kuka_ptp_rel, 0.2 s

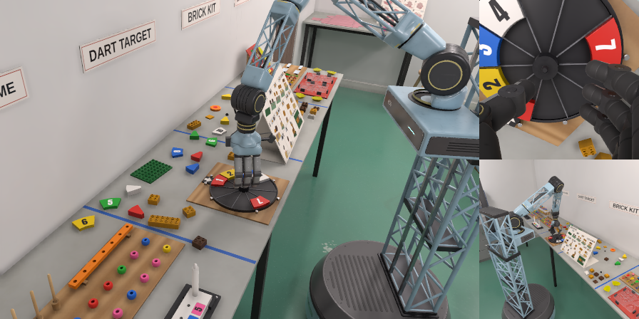R joints 24 57 40 111 -61 37 -46, 662 83 79, -1 2 -100, -21 98 3, 56, tips 0 -41 176, 30 39 178, 0 39 178, -30 39 178. Torso joints 633. Base. Camera 706 1174 826, -2 -85 -53, -100 -1 6

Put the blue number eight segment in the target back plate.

PTP_REL {A1 0.75, A2 0.58, A3 -2.04, A4 -4.94, A5 4.29, A6 0.75, A7 5.56}
GRIP(57.0)
